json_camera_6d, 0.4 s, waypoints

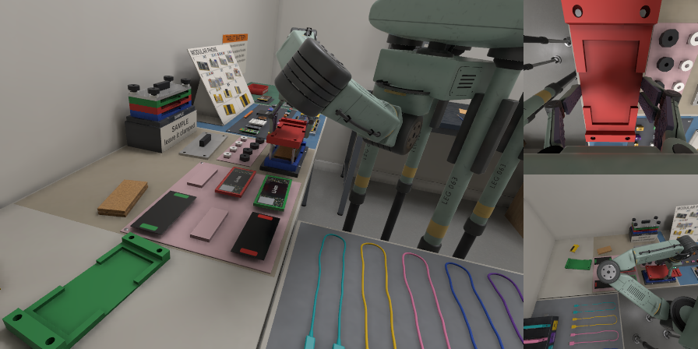R 85 -131 896, -9 88 46, -96 -20 20, 92. Base. Camera 381, 9 -88 -46
{"arm": {"position": [0.085, -0.131, 0.896], "rotation": [-0.269, 0.421, -0.866, -0.959, -0.202, 0.200], "gripper": 0.092}, "base": [0.000, 0.000, 0.000]}

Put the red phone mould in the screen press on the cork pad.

{"arm": {"position": [0.084, -0.124, 0.900], "rotation": [-0.269, 0.422, -0.866, -0.959, -0.203, 0.199], "gripper": 0.086}, "base": [0.000, 0.000, 0.000]}
